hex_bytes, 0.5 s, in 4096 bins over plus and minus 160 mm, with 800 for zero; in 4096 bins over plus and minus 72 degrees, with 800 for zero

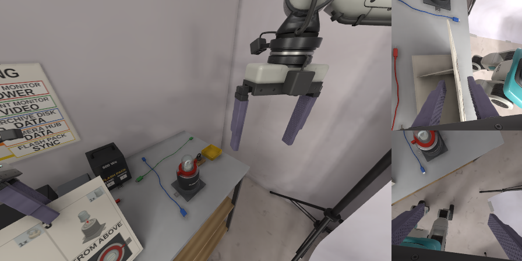R 159 182 255, 0 100 0, 99 0 16, 128. L -366 350 178, 55 83 -8, 67 -50 -56, 44. Base. Camera 1392, 0 51 86, 100 0 0

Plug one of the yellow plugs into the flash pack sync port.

800800800800800800000800800800800800800FE7800800800
